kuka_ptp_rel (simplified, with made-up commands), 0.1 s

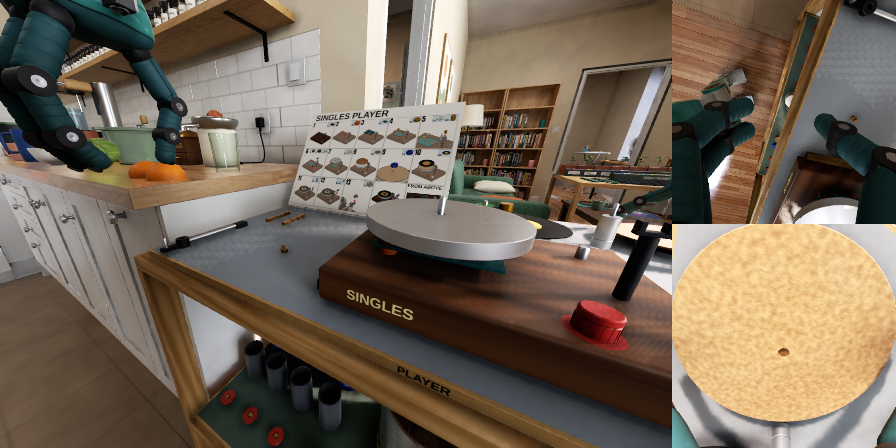R joints 82 80 -65 47 -82 82 -14, 545 -593 27, 0 2 -100, -100 -1 0, 126, tips 0 -98 129, 12 97 132, -12 96 133. L joints 107 77 -63 122 -74 95 55, 416 196 176, 0 0 -100, 96 -28 0, 50, tips 0 34 145, 12 -33 147, -12 -32 147. Torso joints 407. Base. Head 0 19. Camera 192 0 178, 95 0 -32, 0 -100 0

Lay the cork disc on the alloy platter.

R: PTP_REL {A1 -0.06, A2 -0.01, A3 -0.01, A4 0.00, A5 0.02, A6 -0.07, A7 -0.01}
R: GRIP(125.8)
L: GRIP(50.5)
